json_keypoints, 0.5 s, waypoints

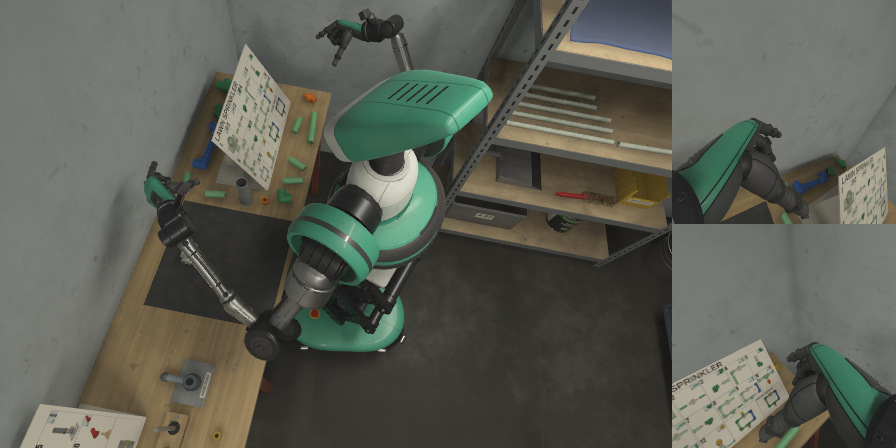R 408 -412 364, 40 59 -70, 85 -52 5, 72, tips 15 -12 123, 15 106 124, 6 44 75, -10 40 66, -21 39 60. L 506 196 346, 28 -79 -54, -96 -21 -20, 72, tips 15 12 123, 16 -105 124, 6 -43 75, -10 -40 66, -21 -39 60. Base. Camera -114 503 1305, 17 -39 -90, -85 -52 7
{"right": {"points": [359.2, -482.7, 448.6, 368.4, -388.3, 361.9, 446.7, -435.9, 366.9], "thumb": [15.1, -12.3, 123.0], "index": [15.3, 105.6, 123.7], "middle": [6.1, 43.5, 74.6], "ring": [-9.8, 40.4, 66.1], "little": [-21.5, 38.8, 60.0]}, "left": {"points": [471.7, 291.0, 410.9, 461.7, 186.6, 336.8, 549.5, 205.6, 354.9], "thumb": [15.1, 12.3, 123.0], "index": [15.6, -105.3, 123.8], "middle": [6.1, -43.4, 74.6], "ring": [-10.2, -40.4, 66.4], "little": [-21.3, -38.8, 60.1]}, "base": [0.0, 0.0, 0.000]}

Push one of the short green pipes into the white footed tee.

{"right": {"points": [423.1, -315.0, 370.5, 402.3, -225.0, 281.2, 475.0, -276.9, 259.4], "thumb": [14.9, -12.0, 123.1], "index": [15.4, 105.7, 124.1], "middle": [6.3, 43.7, 74.7], "ring": [-9.9, 40.4, 66.6], "little": [-20.8, 38.6, 60.2]}, "left": {"points": [471.7, 291.2, 410.6, 461.6, 186.7, 336.5, 549.4, 205.6, 354.5], "thumb": [15.0, 11.9, 123.1], "index": [15.5, -105.5, 124.2], "middle": [6.3, -43.6, 74.6], "ring": [-10.4, -40.2, 66.5], "little": [-21.7, -38.7, 60.2]}, "base": [0.0, 0.1, 0.000]}
